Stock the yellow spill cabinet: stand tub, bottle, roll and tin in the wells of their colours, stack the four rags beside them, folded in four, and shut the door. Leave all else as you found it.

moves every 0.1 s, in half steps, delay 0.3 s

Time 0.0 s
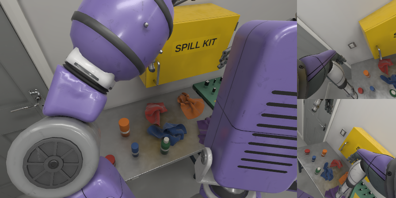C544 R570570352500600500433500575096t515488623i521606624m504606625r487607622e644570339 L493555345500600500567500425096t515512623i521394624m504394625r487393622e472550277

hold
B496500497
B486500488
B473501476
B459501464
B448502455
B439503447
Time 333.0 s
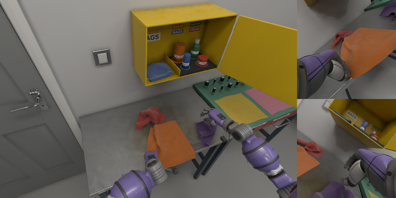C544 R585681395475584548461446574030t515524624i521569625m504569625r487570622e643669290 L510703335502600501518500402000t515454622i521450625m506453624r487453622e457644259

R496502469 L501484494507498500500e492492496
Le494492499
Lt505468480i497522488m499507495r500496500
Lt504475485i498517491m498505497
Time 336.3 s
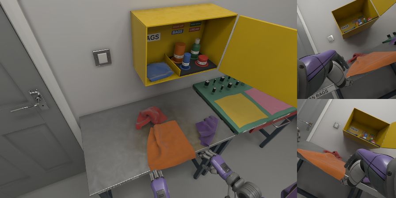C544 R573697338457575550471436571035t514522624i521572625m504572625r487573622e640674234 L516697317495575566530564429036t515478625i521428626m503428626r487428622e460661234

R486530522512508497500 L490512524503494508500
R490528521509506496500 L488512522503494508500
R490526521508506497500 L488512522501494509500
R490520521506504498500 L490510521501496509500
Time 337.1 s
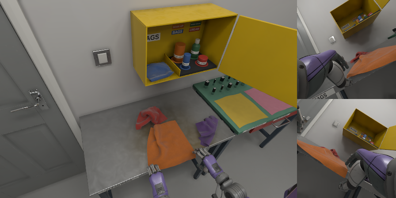C544 R568707347464569562474428564060t515509624i521584625m504584625r487585622e627680237 L512701326483572568528569434036t515478625i521428625m503428626r487428622e464664239

R491504523 L493512512501498504500
R491502523 L495512511
R492500520 L497514507
R490498521 L497512507
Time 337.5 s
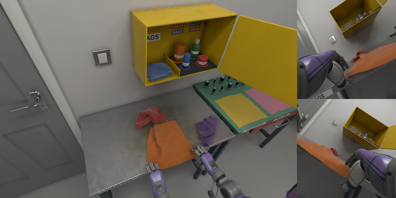C544 R566708351464569563474428564060t515509624i521584625m504584625r487585622e625682241 L510703329480570568527571435036t515478625i521428625m503428626r487428622e466665241

R492498520 L496512505
R495498513 L498508504
hold
hold
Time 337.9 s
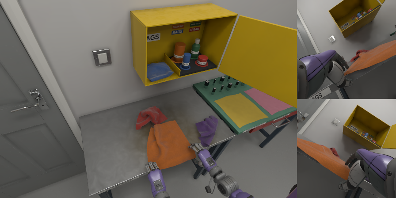C544 R565708356464569563474428564060t515509624i521584625m504584625r487585622e623683245 L510706330479570568527571435036t515478625i521428625m503428626r487428622e466665242

R500500500
Rt500505500i500497500m500497500r500497500
R502498499t500507500i500495500m500495500r500495500
R502498496i500495500
R503498493t500505500i500495500m500495500r500495500
R503498493t500504500i500495500m500495500r500495500
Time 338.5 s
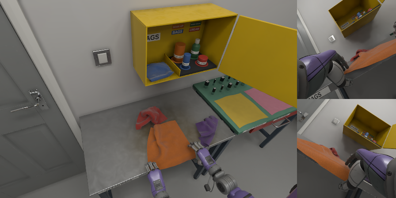C544 R564708356464569563474428564057t515511624i521583625m504583625r487584622e623684245 L510706331479570568527571435036t515478625i521428625m503428626r487428622e467666242

R503496493i500495500m500495500r500495500
R503498493t500503500i500495500m500495500r500494500
R503498493t500503500i500495500m500495500r500494500
R503498493t500504500i500495500m500495500r500494500
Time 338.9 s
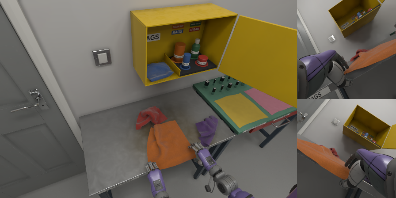C544 R565708355464569563474428564045t515517624i521577625m504577625r487578622e623683244 L510706331479570568527571435036t515478625i521428625m503428626r487428622e467666242

R501496494i500495500m500495500r500494500
R501496494t500504500i500495500m500495500r500494500
R503498493t500504500i500495500m500495500r500494500
R503498493t500504500i500495500m500495500r500494500
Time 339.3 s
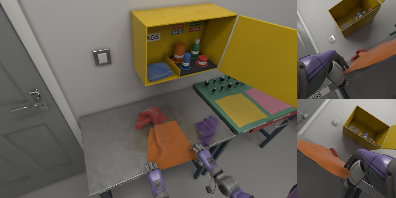C544 R566707354464569563474428564034t515521624i521570625m504571625r487570622e624683243 L510706331479570568527571435036t515478625i521428625m503428626r487428622e467666242

R503498493t500504500i500495500m500494500r500494500
R503498493t500504500i500495500m500494500r500494500
R503500493t500504500i500494500m500494499r500494500
R503500493t500504500i500494500m500493499r500499499
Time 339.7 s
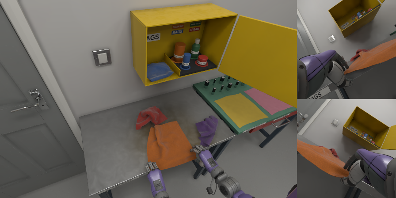C544 R566706352464569563474428564025t515525624i521565626m504566626r487563622e624682241 L510706331479570568527571435036t515478625i521428626m503428626r487428622e467666242

R503500493t500504500i500493499m500493499
R504502495499500498500t500504500i500492499m500494499
R502504496t500504500i500493499m500493499
Rt500505500i500493499m500493499
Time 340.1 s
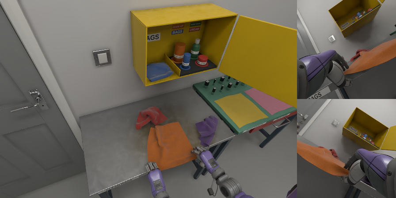C544 R566705351464569563474428564016t515530624i521560626m504561626r487558622e625682240 L510706331479570568527571435036t515478625i521428626m503428626r487428622e467666242

Rt500505500i499498499m501498499
Rt500505500
Rt500505500
R500506500t500505500m500498499
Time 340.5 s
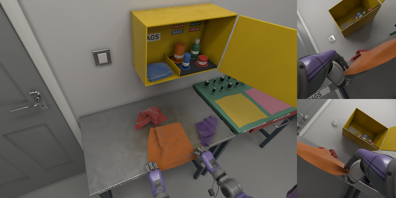C544 R567705350464569563474428564007t515535624i522555626m503558627r487559621e625682240 L510706331479570568527571435036t515478625i521428625m503428626r487428622e467666242

Rt500505500
Rt500506500
Rt500506499m500498499
Rt500507499
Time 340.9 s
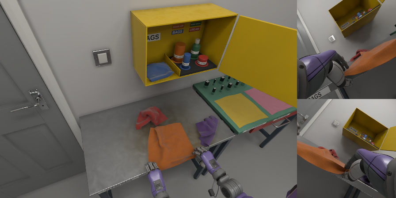C544 R567705350464569563474428564003t515540625i521556626m504560626r487560621e625682239 L510706331479570568527571435036t515478625i521428625m503428626r487428622e467666242

Rt501511496i500492498m500496499r500499500
Rt503525488i499484493m500491496r500497499
Rt505537478i499475489m501487494r501496498
Rt505538476i498474487m501486493r501495498
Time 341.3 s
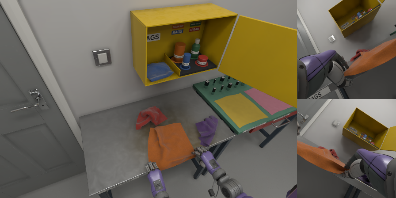C544 R567705350465569563474428564002t515542625i521558626m504560626r487559621e625682239 L510706331479570568527571435036t515478625i521428625m503428626r487428622e467666242

Rt506538477m501487494
Rr500499500
hold
Rr500500501
